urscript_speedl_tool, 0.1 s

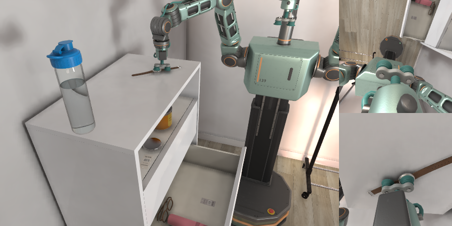R -45 456 1066, -1 100 -1, -99 -1 -14, 40. L 447 266 1037, 0 100 0, -91 0 41, 40. Camera 1794, -1 54 84, 100 3 0

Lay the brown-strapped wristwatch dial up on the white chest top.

speedl(in_tool([0.001, 0.000, -0.041, 0.00, 0.00, 0.00]), a=5) # right
rq_move(0) # right
speedl(in_tool([0.000, 0.000, 0.000, 0.00, 0.00, 0.00]), a=5) # left
rq_move(0) # left
